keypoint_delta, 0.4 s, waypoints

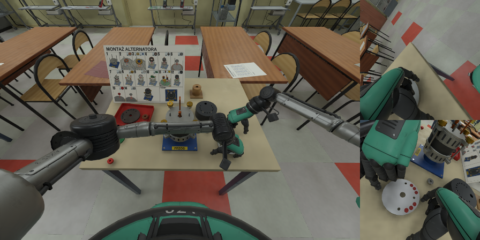R 261 524 347, 13 98 -15, -98 15 11, 59, tips 14 -4 124, 15 97 126, 6 44 74, -10 40 66, -21 39 59. L 187 518 229, -16 98 14, -98 -17 6, 58, tips 15 4 125, 15 -97 126, 7 -43 74, -10 -41 66, -22 -40 59. Base. Head 0 48. Camera 1364, 0 78 63, 100 0 0

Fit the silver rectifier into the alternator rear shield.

R500502500497499500506499499t500501500i500500500m500500500r500500500l500500500 L500506500500501501500501500t500499500i500500500m500500500r500500499l500500500 B500500500
